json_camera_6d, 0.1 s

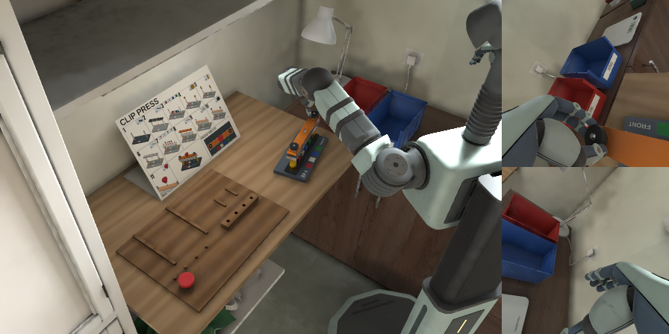R 763 -322 1463, 1 73 69, -30 -65 70, 81, tips 13 -10 103, 18 89 104, 3 90 105, -11 90 102. L 229 -196 1601, 2 72 69, -88 34 -33, 20, tips 13 -21 104, 21 -54 105, 4 -52 105, -9 -36 47. Base. Camera 1091, 0 -73 -69
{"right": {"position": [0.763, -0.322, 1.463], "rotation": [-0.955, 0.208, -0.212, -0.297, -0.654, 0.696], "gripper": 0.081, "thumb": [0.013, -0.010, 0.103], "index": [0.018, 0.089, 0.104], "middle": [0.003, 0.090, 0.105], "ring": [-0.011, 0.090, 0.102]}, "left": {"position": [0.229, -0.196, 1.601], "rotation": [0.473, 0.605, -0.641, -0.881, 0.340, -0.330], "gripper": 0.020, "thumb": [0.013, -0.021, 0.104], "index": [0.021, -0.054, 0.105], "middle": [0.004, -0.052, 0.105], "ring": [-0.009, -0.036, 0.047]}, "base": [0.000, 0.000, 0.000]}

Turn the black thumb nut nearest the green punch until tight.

{"right": {"position": [0.763, -0.322, 1.463], "rotation": [-0.955, 0.207, -0.212, -0.297, -0.653, 0.697], "gripper": 0.081, "thumb": [0.013, -0.010, 0.103], "index": [0.018, 0.089, 0.104], "middle": [0.003, 0.090, 0.105], "ring": [-0.011, 0.090, 0.102]}, "left": {"position": [0.230, -0.196, 1.601], "rotation": [0.301, 0.654, -0.694, -0.954, 0.220, -0.206], "gripper": 0.005, "thumb": [0.014, -0.050, 0.092], "index": [0.018, -0.040, 0.100], "middle": [0.004, -0.039, 0.098], "ring": [-0.009, -0.036, 0.047]}, "base": [0.000, 0.000, 0.000]}
